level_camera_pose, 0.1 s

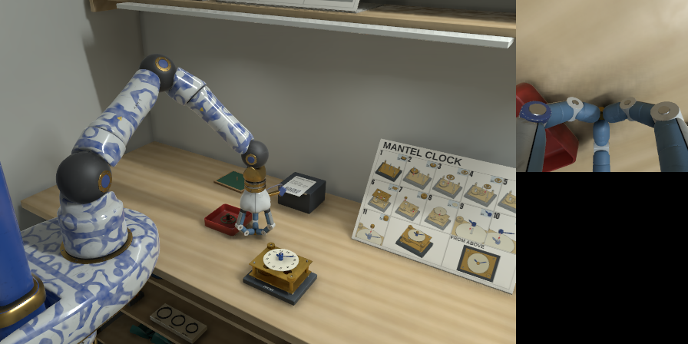R -8 753 1099, 0 100 -1, 0 -1 -100, 6, tips 0 -11 132, 9 5 132, -10 5 132. Base. Camera 766, 0 45 89, 100 0 0
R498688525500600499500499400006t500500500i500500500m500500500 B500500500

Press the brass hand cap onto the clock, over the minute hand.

R500682519500600499500499400000t500502498i497499497m504499497
